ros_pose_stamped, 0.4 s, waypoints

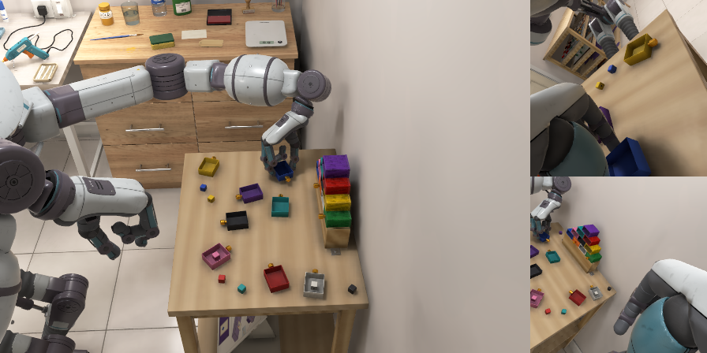R 545 -315 1208, 0 0 -100, 91 42 0, 11, tips 21 35 153, 23 80 154, 9 54 92. L 836 251 838, 11 -29 -95, 94 35 0, 25, tips 21 -27 153, 22 -89 155, 9 -55 83. Base. Camera 744 -831 1834, 3 72 -69, 100 -5 -1
right_pose: {position: {x: 0.5454, y: -0.3153, z: 1.2080}, orientation: {x: -0.539, y: -0.842, z: -0.002, w: 0.001}}
right_gripper: {position: 0.0114}
right_thumb: {thumb_x: 0.0214, thumb_y: 0.0354, thumb_z: 0.1531}
right_index: {index_x: 0.0233, index_y: 0.0803, index_z: 0.1543}
right_middle: {middle_x: 0.0089, middle_y: 0.0540, middle_z: 0.0925}
left_pose: {position: {x: 0.8358, y: 0.2509, z: 0.8379}, orientation: {x: 0.562, y: 0.812, z: -0.090, w: 0.130}}
left_gripper: {position: 0.0247}
left_thumb: {thumb_x: 0.0214, thumb_y: -0.0269, thumb_z: 0.1530}
left_index: {index_x: 0.0222, index_y: -0.0888, index_z: 0.1549}
left_middle: {middle_x: 0.0090, middle_y: -0.0552, middle_z: 0.0832}
base: {forward: 0.0000, left: 0.0000, turn_left: 0.000}

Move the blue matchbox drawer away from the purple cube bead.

right_pose: {position: {x: 0.5449, y: -0.3151, z: 1.2082}, orientation: {x: -0.534, y: -0.846, z: 0.000, w: 0.002}}
right_gripper: {position: 0.0117}
right_thumb: {thumb_x: 0.0215, thumb_y: 0.0350, thumb_z: 0.1531}
right_index: {index_x: 0.0232, index_y: 0.0805, index_z: 0.1543}
right_middle: {middle_x: 0.0089, middle_y: 0.0540, middle_z: 0.0922}
left_pose: {position: {x: 0.8355, y: 0.2509, z: 0.8306}, orientation: {x: 0.562, y: 0.812, z: -0.088, w: 0.129}}
left_gripper: {position: 0.0100}
left_thumb: {thumb_x: 0.0214, thumb_y: -0.0318, thumb_z: 0.1523}
left_index: {index_x: 0.0225, index_y: -0.0842, index_z: 0.1545}
left_middle: {middle_x: 0.0090, middle_y: -0.0552, middle_z: 0.0834}
base: {forward: 0.0000, left: 0.0001, turn_left: 0.000}
